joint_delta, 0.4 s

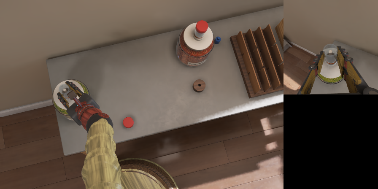R joints 15 -30 58 121 122 26 35, 505 -22 235, 74 18 -65, 24 -97 0, 36. Torso joints 201. Camera 96 -102 1486, 21 -12 -97, -49 -87 0

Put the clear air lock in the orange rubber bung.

R497500523488517496482491
